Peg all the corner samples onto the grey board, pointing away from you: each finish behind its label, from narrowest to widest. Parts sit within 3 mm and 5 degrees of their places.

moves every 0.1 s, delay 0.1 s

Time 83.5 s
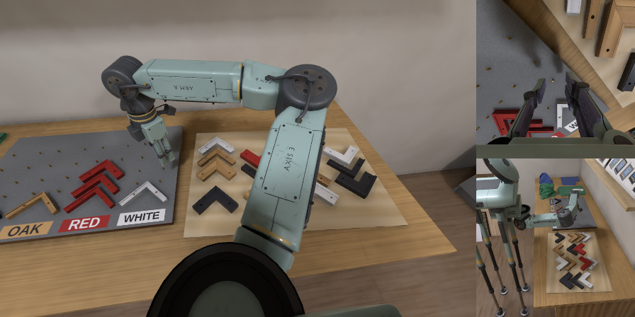C550 R448611350500600500577501436036e536552328 E492550

R567500510
R566500510499501500500
R567500510
R566500510
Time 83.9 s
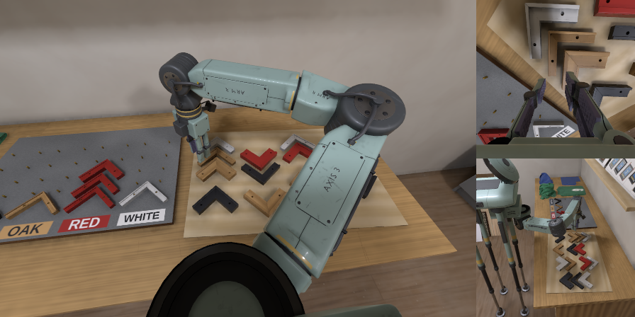C550 R475611354499600500576501435035e557554314 E492550

R566501509500501499500e535500461
R566500509e531500461
R567500509e528504462
R565500510e524508466
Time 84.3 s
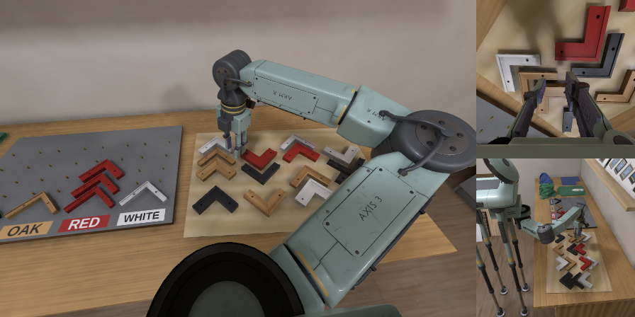C550 R503611357499600500576500435035e571555298 E492550

R567500510500501499500e521508467
R567500510
R563503509500501499500
R560505509
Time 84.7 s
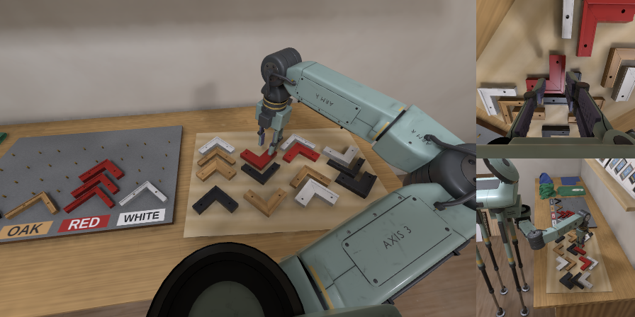C550 R530611361500600500575500434036e578559285 E492550

R549509507
R536512505
R521513503
R510512502
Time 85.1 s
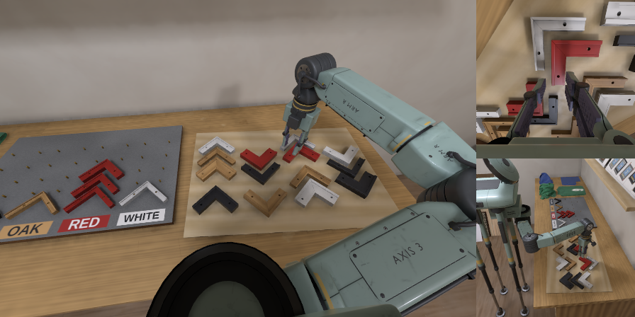C550 R546615363500600500575500434036e581562280 E492550

R503510501
R501508500500501500500
R500504500
R499502500
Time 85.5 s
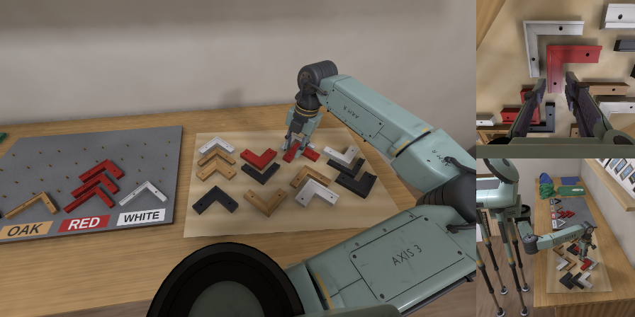C550 R547619364500600500574500433035e581563280 E492550

hold
hold
hold
R500502500
R499505500
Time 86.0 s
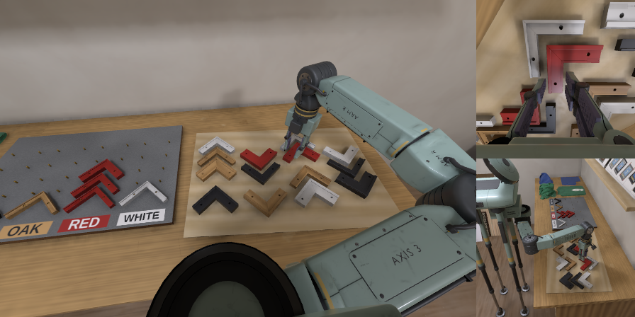C550 R547619364500600500574500433036e581564280 E492550

R499509500
R499511500
R499510500
R500508500
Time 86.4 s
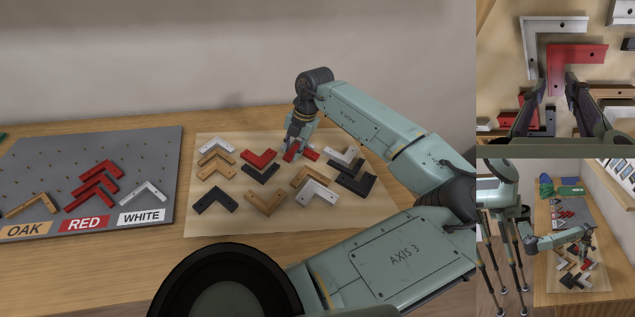C550 R547623364500600500574500433035e582565280 E492550

R500505500
R500503500500500500486
hold
hold
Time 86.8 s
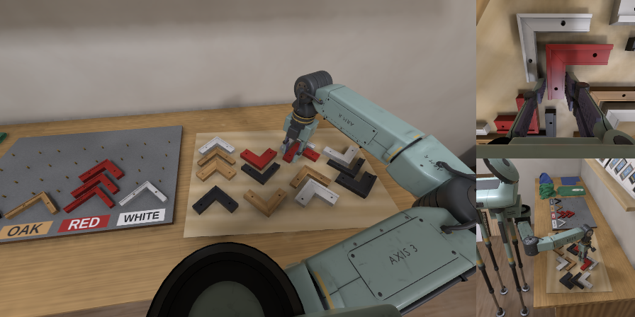C550 R547625364500600500574500433032e582566281 E492550

hold
hold
hold
hold
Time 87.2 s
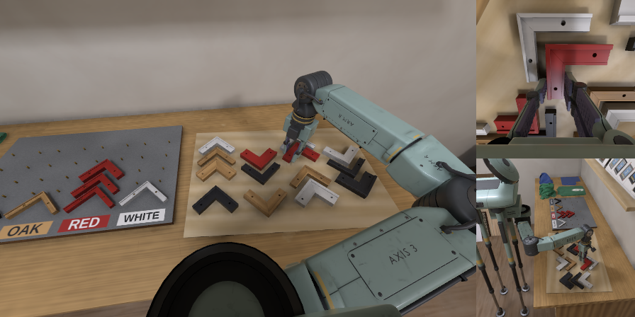C550 R547625364500600500574500433029e582566281 E492550

R500496500
R500490500
R500483500
R500477500
R498475500
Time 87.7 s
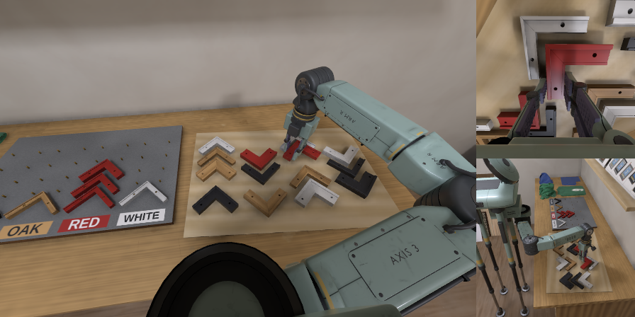C550 R546620364500600500574500433029e581563280 E492550

R493476500
R482481499
R470486499
R455493498e493496516
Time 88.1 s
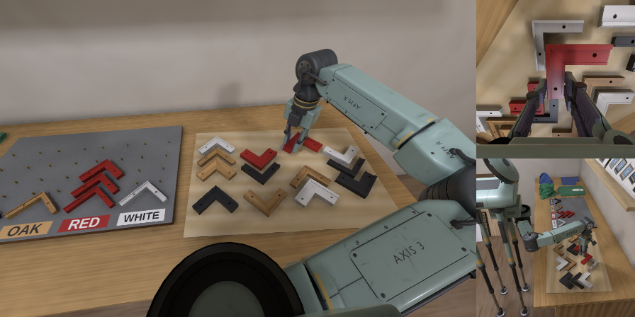C550 R541611363500600500574500433029e579558283 E492550

R444497498500499500500e489497524
R437500497
R436500497500499500500
R432500497
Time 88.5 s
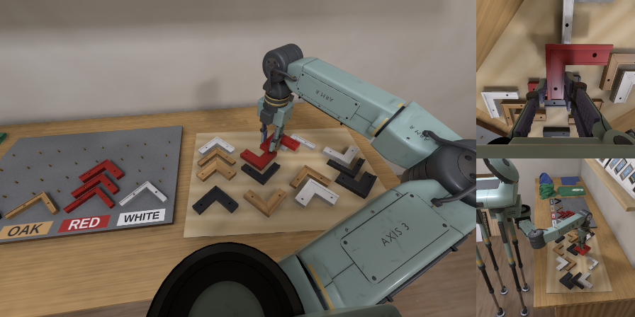C550 R518610362500600500575499434029e574556294 E492550

R432500497
R434500497500499501500
R434500497e467495537
R434500497e463498538
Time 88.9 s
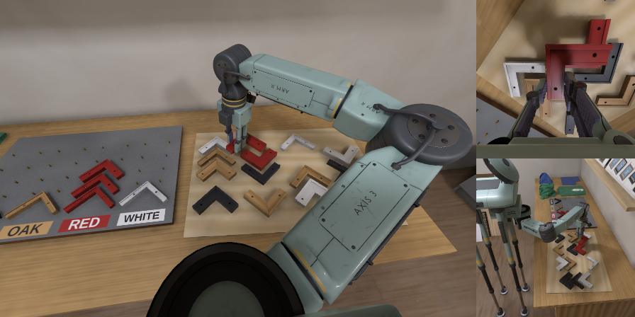C550 R490610361500600500576500435029e561553310 E492550

R433500497500499500500
R434500497
R433499497
R435500497501499501500
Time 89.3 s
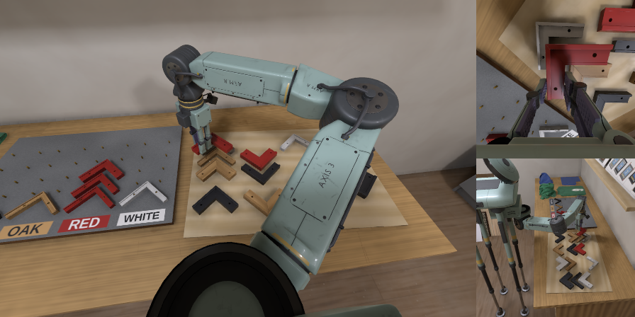C550 R462610360501600499576499435029e542551325 E492550

R434500497
R433500497500499501500
R435499498
R434500498e440503515
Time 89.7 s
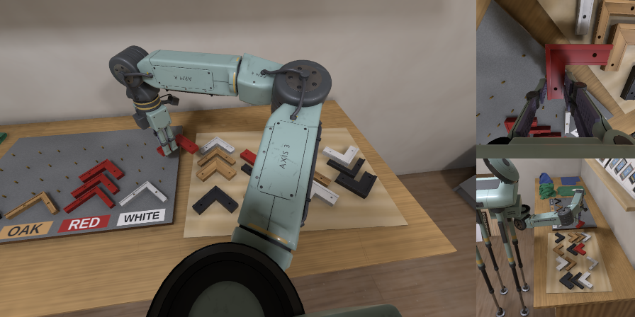C550 R435610359501600499577499436029e519550334 E492550

R433500497501499500500e438507512
R434501497e437506507
R435500498501499501500
R436502498
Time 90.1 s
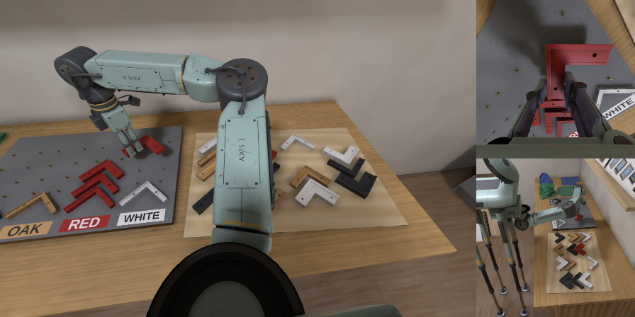C550 R407610357501600499578499437029e491552337 E492550

R441505498501499501500
R452508499
R465510500
R480511500
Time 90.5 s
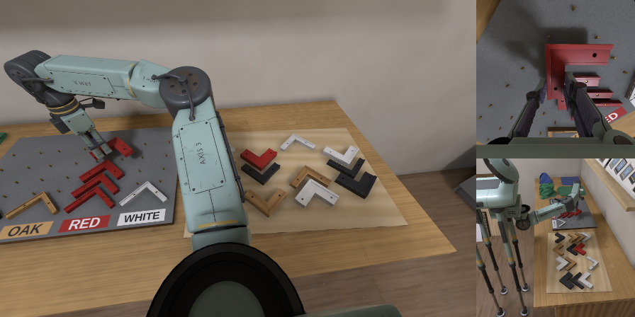C550 R384612356501600500578499438029e471555334 E492550

R490511501
R497510501
R499507501
R501504500
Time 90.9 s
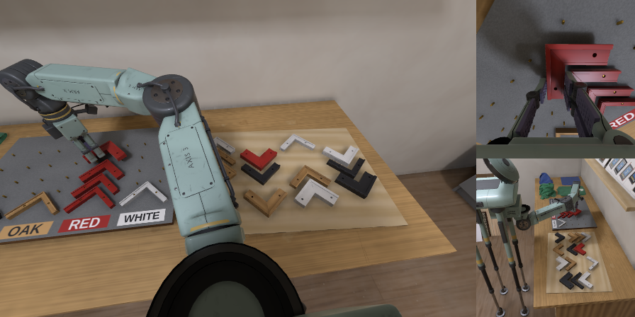C550 R380617356500600500578500438029e468558334 E492550

R501502500
hold
hold
hold
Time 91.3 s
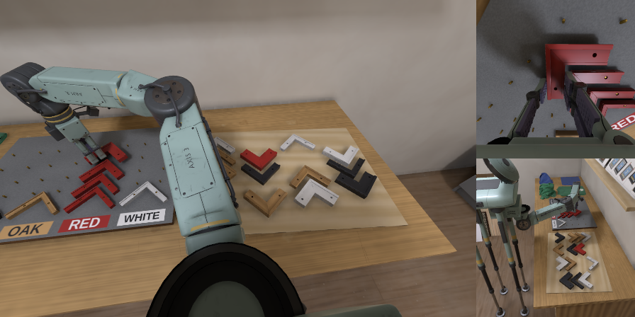C550 R380617356500600500578500438029e468558334 E492550

R500500500
R500502500500499500500
R499504500
R499505500
R500505500
R500506500
